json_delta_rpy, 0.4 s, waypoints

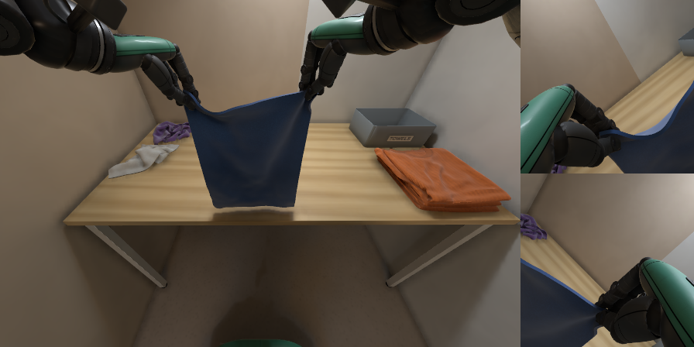R 484 -89 407, 38 14 -91, 86 32 40, 0, tips 16 43 123, 23 52 126, 5 47 125, -13 47 122, -28 49 109. L 485 137 390, 34 -25 -90, -88 26 -41, 0, tips 17 -42 125, 23 -54 127, 6 -50 126, -13 -47 122, -28 -49 110. Base. Head 0 34. Camera 141 0 507, 75 0 -66, 0 -100 0

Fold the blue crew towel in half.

{"right": {"position": {"x": -29.9, "y": -0.1, "z": 8.8}, "rotation": {"roll": -0.2, "pitch": 1.5, "yaw": -0.1}, "thumb": {"thumb_x": 6.0, "thumb_y": 37.7, "thumb_z": -23.7}, "index": {"index_x": -4.9, "index_y": -27.4, "index_z": -14.3}, "middle": {"middle_x": -0.1, "middle_y": -11.0, "middle_z": -6.4}, "little": {"little_x": 0.1, "little_y": 0.5, "little_z": 0.0}}, "left": {"position": {"x": -29.3, "y": -0.6, "z": 8.4}, "rotation": {"roll": 0.1, "pitch": 1.3, "yaw": 0.0}, "thumb": {"thumb_x": 4.4, "thumb_y": -43.3, "thumb_z": -27.1}, "index": {"index_x": -5.1, "index_y": 29.2, "index_z": -14.9}, "middle": {"middle_x": -0.1, "middle_y": 12.5, "middle_z": -7.7}, "ring": {"ring_x": 0.0, "ring_y": 0.1, "ring_z": 0.0}, "little": {"little_x": 0.0, "little_y": -0.8, "little_z": 0.0}}, "base": {"forward": 0.0, "left": -0.1, "turn_left": 0.0}, "head": {"pan": 0.0, "tilt": -0.1}}
